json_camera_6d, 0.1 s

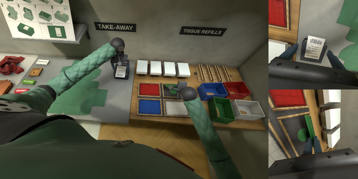R 315 -19 881, 4 -22 97, 3 -97 -22, 8. L -101 -160 904, 0 53 85, -100 -8 5, 100. Base. Camera 825, 0 -53 -85
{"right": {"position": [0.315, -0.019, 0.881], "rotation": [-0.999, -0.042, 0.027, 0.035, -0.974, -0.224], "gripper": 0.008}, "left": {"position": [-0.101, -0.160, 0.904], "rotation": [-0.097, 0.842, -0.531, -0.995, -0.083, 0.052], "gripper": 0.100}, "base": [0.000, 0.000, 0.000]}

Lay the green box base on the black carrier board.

{"right": {"position": [0.315, -0.018, 0.883], "rotation": [-0.999, -0.042, 0.028, 0.035, -0.974, -0.223], "gripper": 0.030}, "left": {"position": [-0.101, -0.159, 0.904], "rotation": [-0.098, 0.842, -0.530, -0.995, -0.083, 0.051], "gripper": 0.100}, "base": [0.000, 0.000, 0.000]}
